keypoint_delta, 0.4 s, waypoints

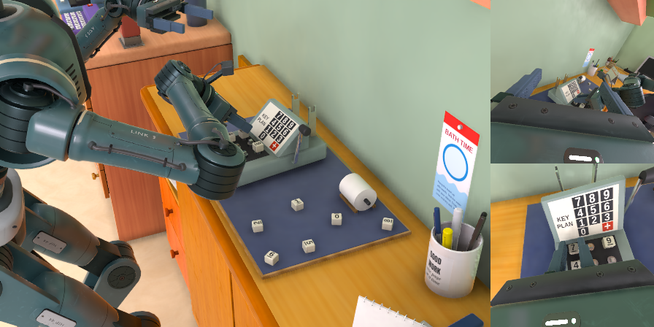R -34 671 1191, 63 70 32, 46 0 -89, 22. L -136 485 1343, 87 7 -48, -47 -7 -88, 110. Base. Camera 1524, -2 55 84, 100 4 0

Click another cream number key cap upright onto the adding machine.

R515485457496501508503501497 L500500500 B500500500
